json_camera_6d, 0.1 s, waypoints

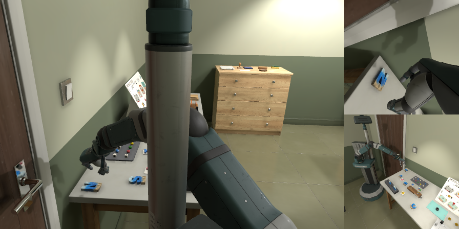R -274 202 958, 14 65 75, -95 -12 27, 34, tips 15 14 125, 15 80 126, 6 44 74. Base. Camera 635, 2 -94 -35
{"arm": {"position": [-0.274, 0.202, 0.958], "rotation": [-0.266, 0.752, -0.602, -0.954, -0.118, 0.275], "gripper": 0.034, "thumb": [0.015, 0.014, 0.125], "index": [0.015, 0.080, 0.126], "middle": [0.006, 0.044, 0.074]}, "base": [0.000, 0.000, 0.000]}

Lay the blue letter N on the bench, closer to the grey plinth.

{"arm": {"position": [-0.315, 0.252, 1.014], "rotation": [-0.270, 0.750, -0.604, -0.953, -0.118, 0.279], "gripper": 0.055, "thumb": [0.015, -0.001, 0.125], "index": [0.015, 0.095, 0.125], "middle": [0.006, 0.044, 0.073]}, "base": [0.000, 0.000, -0.001]}
